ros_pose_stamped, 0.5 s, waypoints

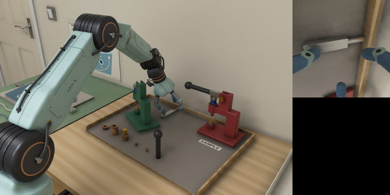R 652 -8 59, 31 -25 -92, 70 -59 40, 73, tips 0 -45 146, 39 23 146, -39 22 147. Base. Camera -285 -564 653, 71 54 -45, 59 -81 -3
pose: {position: {x: 0.6515, y: -0.0077, z: 0.0590}, orientation: {x: 0.888, y: 0.412, z: 0.089, w: 0.183}}
gripper: {position: 0.0734}
thumb: {thumb_x: 0.0000, thumb_y: -0.0449, thumb_z: 0.1463}
index: {index_x: 0.0385, index_y: 0.0226, index_z: 0.1464}
middle: {middle_x: -0.0385, middle_y: 0.0222, middle_z: 0.1465}
base: {forward: 0.0000, left: 0.0000, turn_left: 0.000}

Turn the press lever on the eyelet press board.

pose: {position: {x: 0.6516, y: -0.0076, z: 0.0517}, orientation: {x: 0.888, y: 0.412, z: 0.089, w: 0.183}}
gripper: {position: 0.0735}
thumb: {thumb_x: 0.0000, thumb_y: -0.0451, thumb_z: 0.1463}
index: {index_x: 0.0388, index_y: 0.0228, index_z: 0.1464}
middle: {middle_x: -0.0384, middle_y: 0.0228, middle_z: 0.1466}
base: {forward: 0.0000, left: -0.0002, turn_left: -0.001}
